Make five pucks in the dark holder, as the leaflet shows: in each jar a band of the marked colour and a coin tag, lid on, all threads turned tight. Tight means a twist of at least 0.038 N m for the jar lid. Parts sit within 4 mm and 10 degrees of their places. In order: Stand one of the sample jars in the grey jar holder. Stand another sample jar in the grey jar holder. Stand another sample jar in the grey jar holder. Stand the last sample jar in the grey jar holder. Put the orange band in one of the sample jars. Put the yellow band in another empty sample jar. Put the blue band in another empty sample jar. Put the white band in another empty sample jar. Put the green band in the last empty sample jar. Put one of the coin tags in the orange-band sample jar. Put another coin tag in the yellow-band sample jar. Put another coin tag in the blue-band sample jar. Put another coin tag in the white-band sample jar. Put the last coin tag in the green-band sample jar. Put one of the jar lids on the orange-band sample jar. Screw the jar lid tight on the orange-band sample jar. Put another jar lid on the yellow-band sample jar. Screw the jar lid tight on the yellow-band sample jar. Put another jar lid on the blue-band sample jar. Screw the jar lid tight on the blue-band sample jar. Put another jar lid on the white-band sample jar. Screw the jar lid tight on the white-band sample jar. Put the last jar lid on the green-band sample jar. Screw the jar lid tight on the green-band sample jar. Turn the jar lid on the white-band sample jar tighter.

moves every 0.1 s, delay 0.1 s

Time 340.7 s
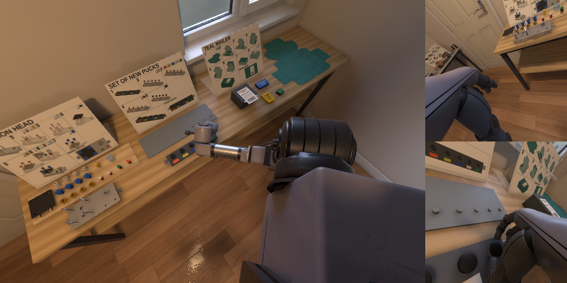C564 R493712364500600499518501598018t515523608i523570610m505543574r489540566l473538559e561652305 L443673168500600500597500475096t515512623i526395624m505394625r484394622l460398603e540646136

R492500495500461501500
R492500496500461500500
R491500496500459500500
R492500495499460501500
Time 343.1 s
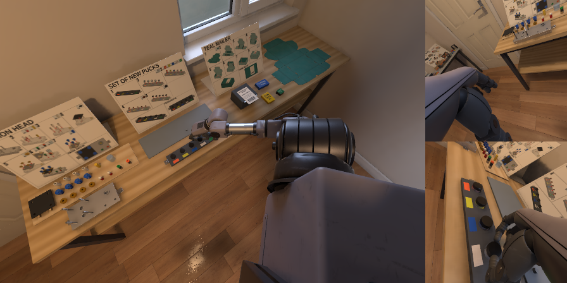C564 R484715358502600500400502508013t515526609i523565610m505543574r489540566l473538560e576636327 L443673168500600500597500475096t515512623i526395624m505394625r484394622l460398603e540646136

Rt501501499i500497499
Rt501511496i499491495m500500497r500500498l500500498
Rt502519493i499486491r500500497
R500500500500504500500t503519492i499484490m500500497r500500497l500500497
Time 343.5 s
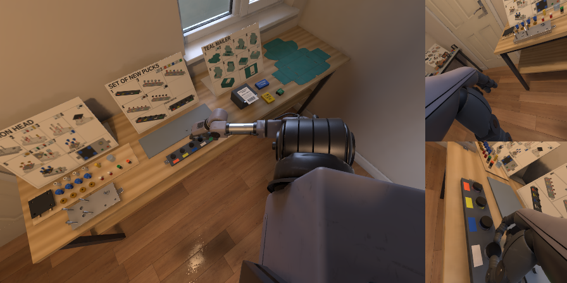C564 R483715358502600500400502508012t515526608i522563609m505543573r489540565l473538558e576636327 L443673168500600500597500475096t515512623i526395624m505394625r484394622l460398603e540646136

R501502500500520500500t504522491i499481489m500500497r500500497
R502503499500536500500m500500497r500500497l500500498
R503504497500546500500m500500497r500500497l500500498
R503506497500553500500m500500497r500500497l500500498
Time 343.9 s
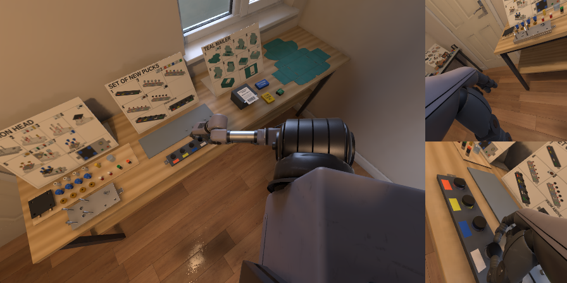C564 R484715358502600499410503543011t514527608i522563610m505543569r489540561l473538556e577640321 L443673168500600500597500475096t515512623i526395624m505394625r484394622l460398603e540646136

R503507496501557500500
R504507496501558500500m500500497r500501498l500501498
R504507495500558499500
R503507495500558499500
